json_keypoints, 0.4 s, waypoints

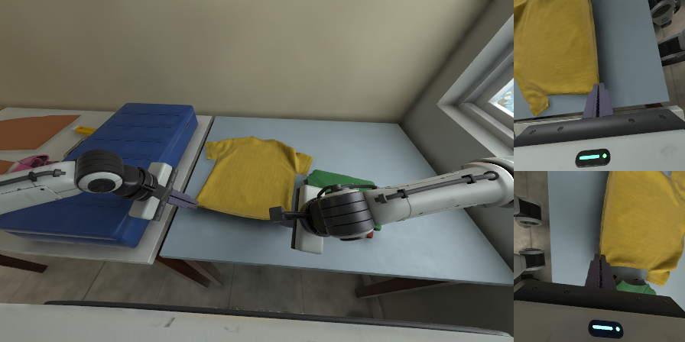R 357 -68 847, 35 20 -92, 94 -12 33, 3. L 398 215 846, 27 -28 -92, -94 13 -32, 3. Base. Head 3 50. Camera 147 4 1316, 64 3 -76, 5 -100 0
{"right": {"points": [315.6, -91.3, 957.5, 346.5, -66.4, 843.7, 367.8, -69.2, 851.1]}, "left": {"points": [364.7, 249.3, 956.8, 386.9, 216.7, 842.9, 408.1, 213.7, 850.1]}, "base": [0.0, 0.0, 0.000], "head": [0.053, 0.871]}

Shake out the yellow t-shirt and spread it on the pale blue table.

{"right": {"points": [292.5, -88.1, 943.9, 319.1, -62.5, 829.3, 338.5, -65.0, 835.1]}, "left": {"points": [341.2, 252.7, 943.2, 359.3, 220.4, 828.6, 378.4, 217.7, 834.1]}, "head": [0.053, 0.869]}
